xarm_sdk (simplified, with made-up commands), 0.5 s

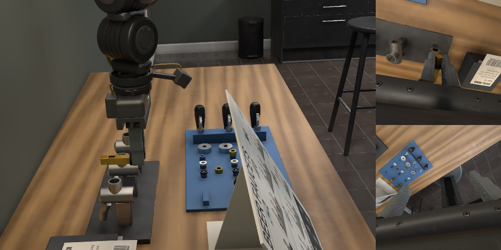R 457 20 510, 0 0 -100, 0 -100 0, 110. L 450 596 155, 0 1 -100, -35 94 1, 13. Camera 67 1291 552, 35 -85 -40, -93 -36 -5
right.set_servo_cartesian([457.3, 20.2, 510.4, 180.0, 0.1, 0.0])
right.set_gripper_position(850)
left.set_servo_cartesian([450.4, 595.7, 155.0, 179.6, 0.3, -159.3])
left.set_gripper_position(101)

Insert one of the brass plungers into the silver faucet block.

right.set_servo_cartesian([456.3, 20.1, 510.8, 180.0, 0.0, 0.0])
left.set_servo_cartesian([395.6, 576.1, 116.3, 179.8, -0.1, -158.8])
left.set_gripper_position(0)
